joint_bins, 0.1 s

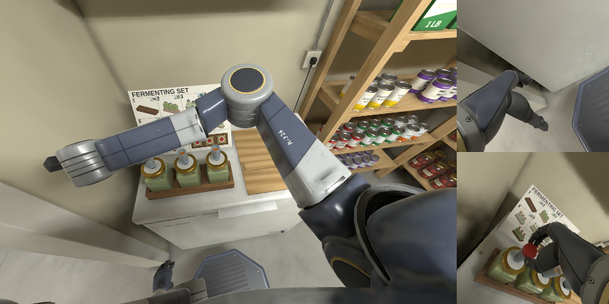R joints -22 100 -102 76 55 -94 102, 472 167 1077, 21 -5 -98, 97 -9 22, 32, tips 15 24 124, 23 71 125, 6 70 125, -10 43 56, -22 42 51. L joints 87 -21 7 52 56 -50 -139, 171 237 520, 0 0 -100, -100 1 0, 96, tips 15 12 123, 21 -106 124, 4 -106 125, -13 -107 122, -28 -104 102. Torso joints 628. Base. Head -14 52. Camera 106 -18 1482, 60 -15 -79, -25 -97 0

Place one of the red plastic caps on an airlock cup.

130 128 131 122 137 132 120 45 128 128 128 128 128 128 128 128 128 128 128 128 128 128 128 128 128 128 127 128 128 128 255 128 128 128 128 128 128 128 128 128 128 128 128 128 128 128 128 128 128 128 128 128
